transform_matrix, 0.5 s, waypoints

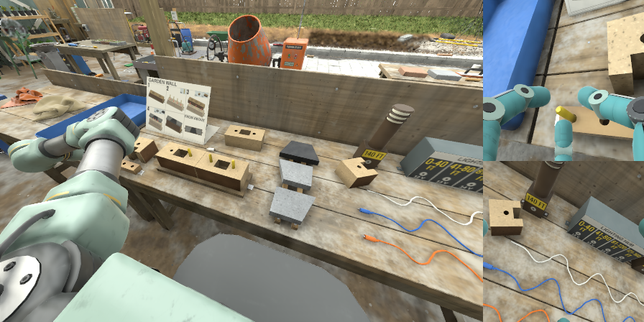R 504 -419 1186, 79 0 -62, 0 -100 0, 142, tips 0 -82 147, 71 41 147, -71 41 147. L 386 798 928, 76 38 -53, 45 -89 0, 31, tips 0 24 146, 20 -11 146, -21 -12 146. Base. Head 21 44. Camera 101 30 1369, 67 25 -70, 35 -94 0
right matrix: 0.617 0.000 0.787 0.504 0.002 -1.000 -0.001 -0.419 0.787 0.002 -0.617 1.186; gripper: 0.142; thumb: 0.000 -0.082 0.147; index: 0.071 0.041 0.147; middle: -0.071 0.041 0.147
left matrix: 0.473 0.449 0.758 0.386 0.236 -0.893 0.382 0.798 0.849 -0.002 -0.529 0.928; gripper: 0.031; thumb: 0.000 0.024 0.146; index: 0.020 -0.011 0.146; middle: -0.021 -0.012 0.146
base: 0.000 0.000 0.000
head: 0.362 0.776

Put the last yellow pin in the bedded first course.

right matrix: 0.617 0.000 0.787 0.505 0.001 -1.000 -0.002 -0.419 0.787 0.002 -0.617 1.186
left matrix: 0.443 0.499 0.745 0.389 0.256 -0.867 0.428 0.831 0.859 0.001 -0.512 0.876; index: 0.020 -0.011 0.147
